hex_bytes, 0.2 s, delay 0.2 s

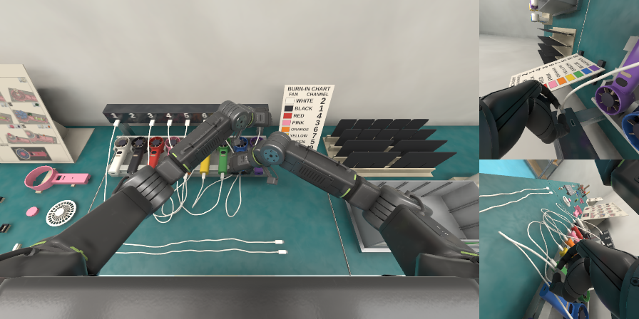R 0 575 329, 1 98 21, -100 1 1, 2, tips 14 28 91, 15 48 92, 6 38 53, -8 36 47, -18 35 43. L 75 517 513, -2 73 68, -100 -1 -1, 5, tips 15 -26 90, 15 -50 92, 6 -38 53, -9 -36 47, -18 -35 43. Base. Head 0 56. Camera 695, 0 83 56, 100 0 0

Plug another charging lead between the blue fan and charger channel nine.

7FF8058008017FF811FEC8037E681980081A819800800800800800800800800800800800800800800800FFF7F28408267E67CD827800800800800800800800800800800800800800800
